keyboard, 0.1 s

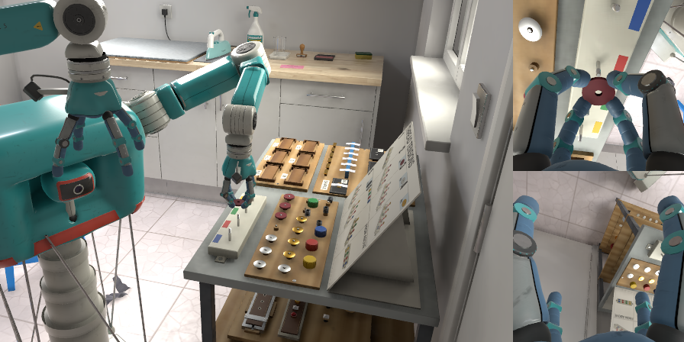R -245 293 679, 0 100 0, 67 0 75, 126, tips 0 -73 123, 72 0 123, 0 72 123, -72 0 123. L -36 552 1008, -1 100 1, -72 -1 -69, 26, tips 0 20 123, 20 0 123, 0 -20 123, -20 0 123. Base. Camera 1450, 1 42 91, 100 -2 0

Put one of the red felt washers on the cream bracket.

L> f7 x15
